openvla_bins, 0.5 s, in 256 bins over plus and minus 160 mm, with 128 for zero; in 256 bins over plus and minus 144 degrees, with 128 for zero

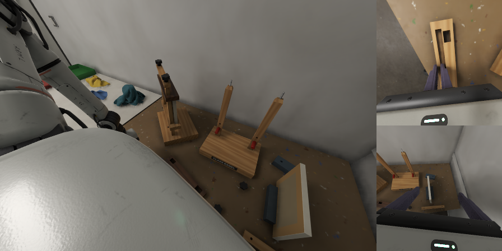R 300 100 51, 45 22 86, 71 50 -50, 128. L -281 169 630, 0 71 71, 73 -48 48, 10. Base. Head 45 45. Camera 1348, 0 -71 -71

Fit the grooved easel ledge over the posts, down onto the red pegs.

128 128 128 128 128 128 255 128 113 113 128 128 128 0 128 128 128 128 128
